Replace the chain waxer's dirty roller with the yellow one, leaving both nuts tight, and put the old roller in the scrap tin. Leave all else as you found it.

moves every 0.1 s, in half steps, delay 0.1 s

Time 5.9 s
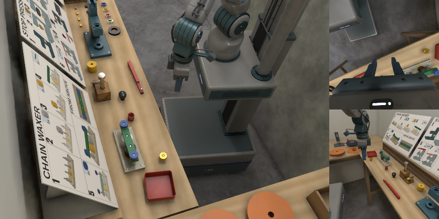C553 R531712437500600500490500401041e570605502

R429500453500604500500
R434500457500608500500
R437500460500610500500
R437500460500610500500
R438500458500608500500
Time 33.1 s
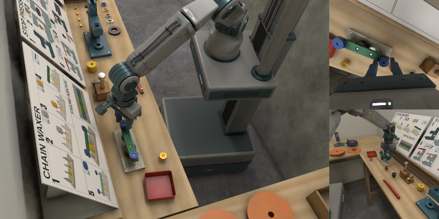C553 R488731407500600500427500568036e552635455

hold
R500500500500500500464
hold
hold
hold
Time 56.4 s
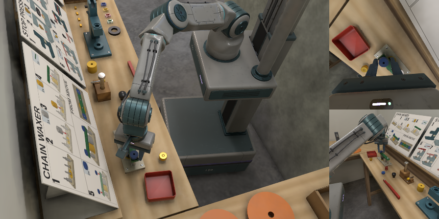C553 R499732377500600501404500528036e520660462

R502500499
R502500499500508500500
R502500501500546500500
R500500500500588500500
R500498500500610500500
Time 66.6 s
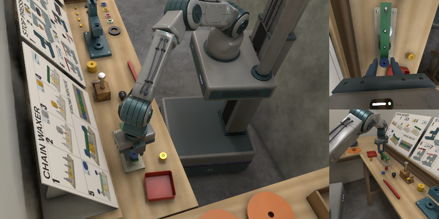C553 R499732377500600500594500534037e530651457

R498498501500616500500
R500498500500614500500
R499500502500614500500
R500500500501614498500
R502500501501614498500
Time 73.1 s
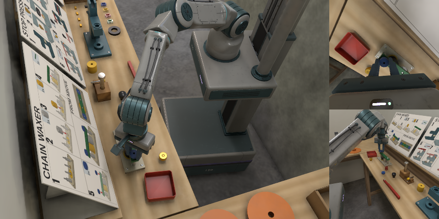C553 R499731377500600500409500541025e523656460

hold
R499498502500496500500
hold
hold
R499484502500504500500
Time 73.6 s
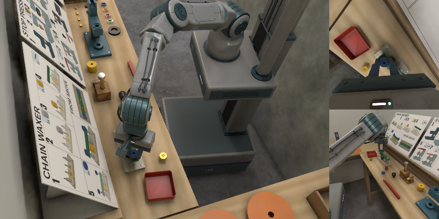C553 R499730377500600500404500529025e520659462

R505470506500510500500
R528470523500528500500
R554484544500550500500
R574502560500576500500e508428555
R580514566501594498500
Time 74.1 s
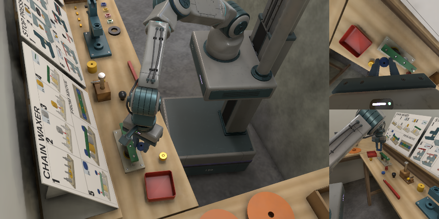C553 R506726383499600500415500553025e521651467

R575530563501596498500
R563542553501588498500
R547556537501576498500
R532564525501566498500
R517564513500550500500
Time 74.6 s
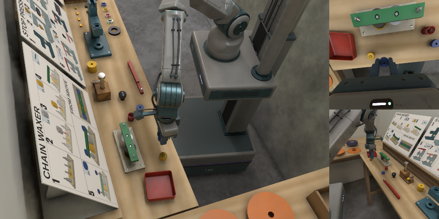C553 R523738397500600500482500598025e528637474

R506558506500534500500
R501544502500518500500
R502530501
R500514500
R500506500500500500500
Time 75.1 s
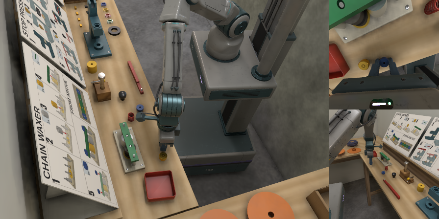C553 R524748398500600500498500600025e527639471

hold
hold
R500506500500500500516
hold
hold
R500502500
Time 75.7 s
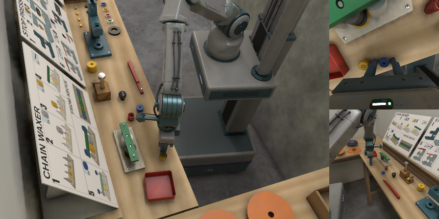C553 R524748398500600500498500600041e527640471

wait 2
R500482500500502500500
R500460500500508500500
R494436498498526499500
R486426498498544499500
R468428494500562500500
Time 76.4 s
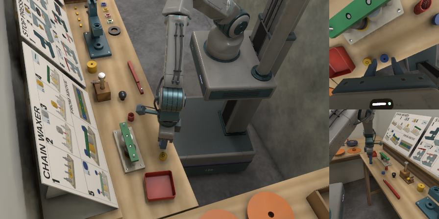C553 R523739398500600500511500599041e529636473

R450438491500574500500
R429454487500586500500
R412468486501594498500
R403484483501592498500
R405500481500584500500
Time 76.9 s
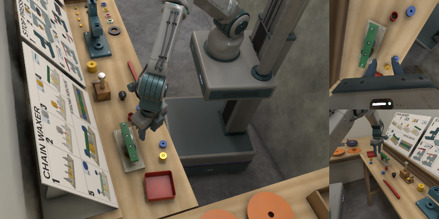C553 R506726395501600500575500566041e533633473

R431524487500562500500
R461542492500536500500
R482544497499516502500
R496534501
R502518501
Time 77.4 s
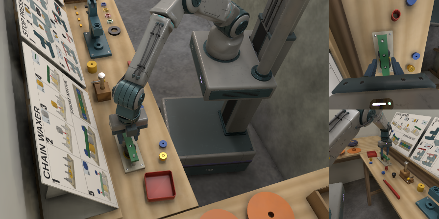C553 R493734392500600500595500532041e528642467

hold
hold
hold
R500500500500500500460
hold
hold
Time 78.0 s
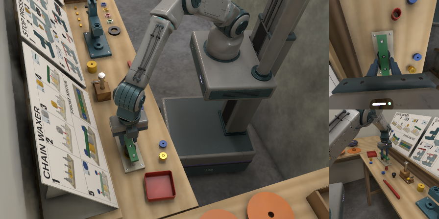C553 R493735392500600500595500532023e528643466

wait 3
R499484502
R499468502
R500458500
R503460503
R519468518
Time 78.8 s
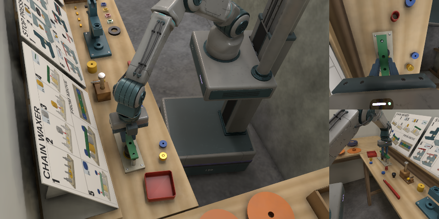C553 R493729392500600500595500532023e530640468

R536480538
R551500553
R554516556
R549534551
R542546542
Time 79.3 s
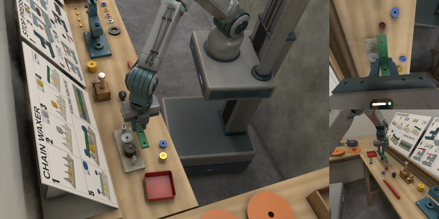C553 R503727402500600500595501532023e534630475

R529560530
R519568520
R510566509
R503554503
R500536500
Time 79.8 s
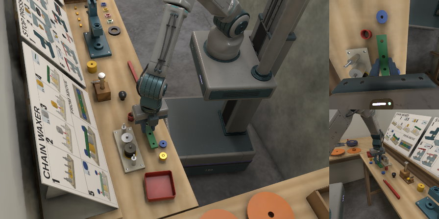C553 R510743409500600500595500532023e534630475

R499524502
hold
R500504500
hold
hold
R500504500500500500518
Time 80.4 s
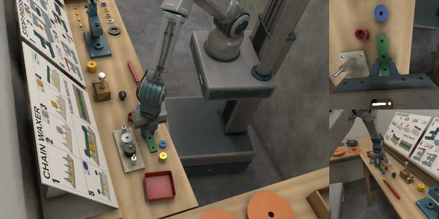C553 R510748409500600500595500532023e533633473

hold
hold
hold
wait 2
R500484500
R500462500500500500513
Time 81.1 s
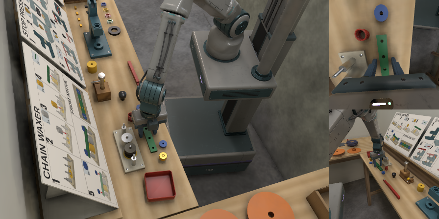C553 R510748409500600500595500532041e533633473

R497436495
R491426487
R482430471
R472442456
R460460440
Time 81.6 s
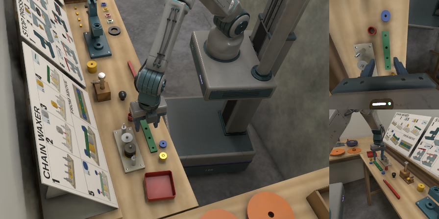C553 R506731404500600500595500532054e535629475

R453474429
R451496427
R457514435
R475538459
R490554484
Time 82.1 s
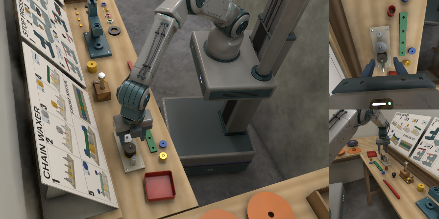C553 R496731387501600501595499532054e530644463

R498552499
R498538501
R500520500
hold
hold
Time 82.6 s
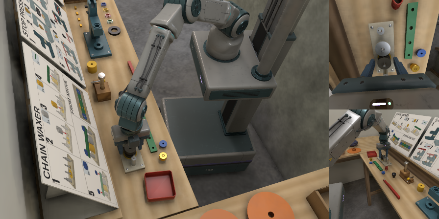C553 R495740387500600500595500532054e528647462

hold
R500500500500500500460
R500500500500500500460
R500500500500500500463
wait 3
R499480502
R499458502
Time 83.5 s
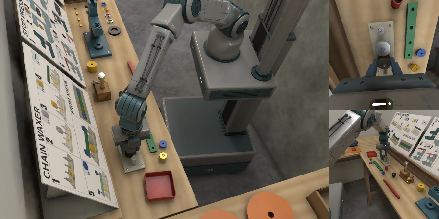C553 R495740387500600500595500532037e528647462

R500440500
R502436499
R506436495
R515438486
R541458454
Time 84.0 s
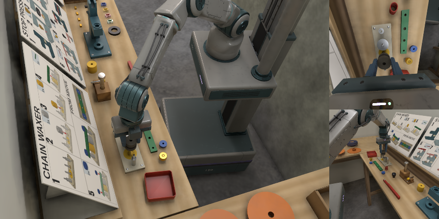C553 R496724387500600500595500532037e532642464

R568480422
R586502403
R586514403
R573530420
R552544439498500499500
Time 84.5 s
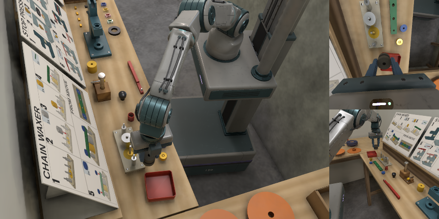C553 R514722366500600501595500532037e542652447

R529548465
R513544483
R504526495
hold
hold
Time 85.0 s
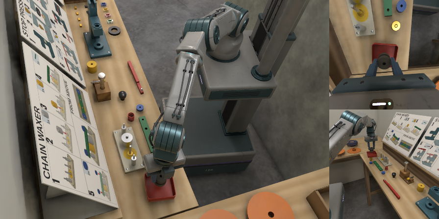C553 R520732359500600500595500532037e543658443

hold
hold
R501516498
R501532496
R501542496
R501540498
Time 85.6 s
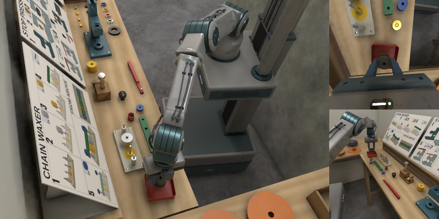C553 R520736358500600500595500532037e543661442

R499534502
R500522500
R499510502
hold
hold
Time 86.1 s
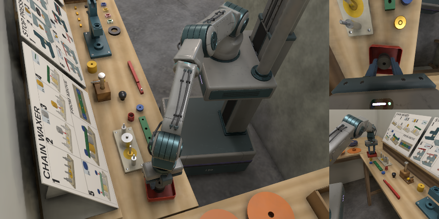C553 R520742358500600500595500532037e542662441

R500502500500500500517
hold
hold
hold
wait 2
R502478501
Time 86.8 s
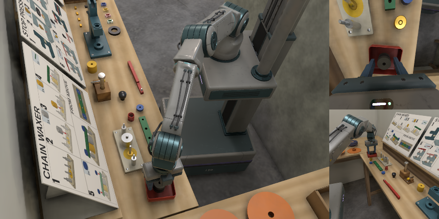C553 R520742358500600500595500532054e542662441

R501456502
R496434513500504500500
R490428533500510500500e491448531
R478436571500520500500e477418562
R467454607500526500500e475400589
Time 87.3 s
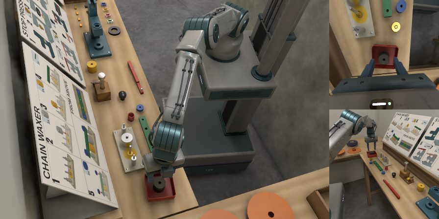C553 R519729362500600500596500528054e541650449

R460476630501534498500
R458492638501538498500
R457500640501542498500
R457500640502544501500
R455500639502548501500
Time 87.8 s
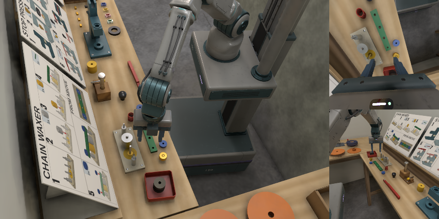C553 R508725397500600499600500495054e539628474

R458500638502550499500
R455500639501550498500
R456500637500550500500
R454500637500550500500
R448498635502550499500
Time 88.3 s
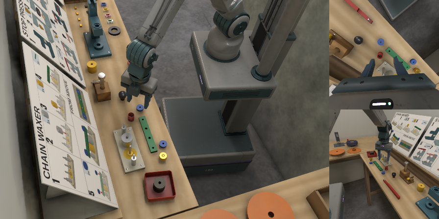C553 R498725429500600499590500456054e542618489

R436498629502550499500
R423500621500548500500
R411500613500546500500
R399500605500544500500
R390502594500540500500
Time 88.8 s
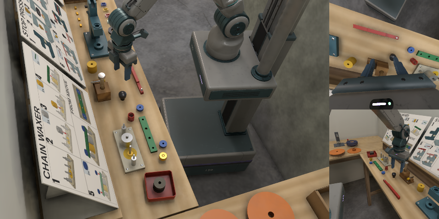C553 R478725464500600500559500419054e539616503

R386508584502536501500
R397526571502530501500
R413544557500524500500
R448552534500516500500
R479546514
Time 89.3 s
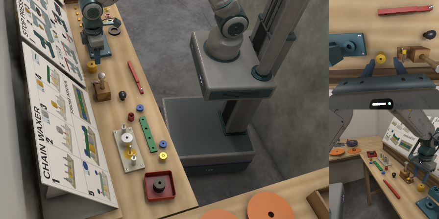C553 R453731483501600500534500406054e523627506

R498528499501502502500
hold
hold
hold
R501514496
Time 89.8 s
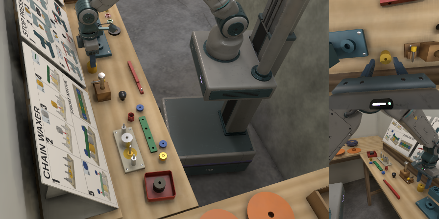C553 R452736484500600501532500405054e522629505

R502528494
R502534494
R501530498
R500518500
hold
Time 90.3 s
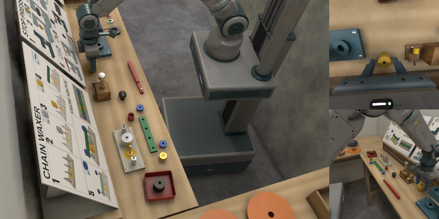C553 R452742483500600501532501405054e520631504

hold
hold
R500500500498500499460
R500500500498500499460
R500500500500500500461
